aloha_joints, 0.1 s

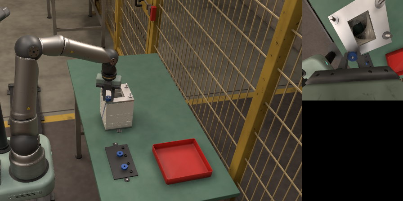R joints -77 15 -58 109 14 64 124, 424 198 201, 0 0 -100, 94 -34 0, 27. Torso joints 484. Base. Camera 104 -1162 1281, 29 74 -61, 95 -30 10
[-1.352, 0.253, -1.013, 1.896, 0.240, 1.118, 2.165, 0.24, 0.484, 0.000, 0.000, 0.000]

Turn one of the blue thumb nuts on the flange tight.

[-1.363, 0.250, -1.023, 1.901, 0.240, 1.116, 2.215, 0.00, 0.484, 0.000, 0.000, 0.000]
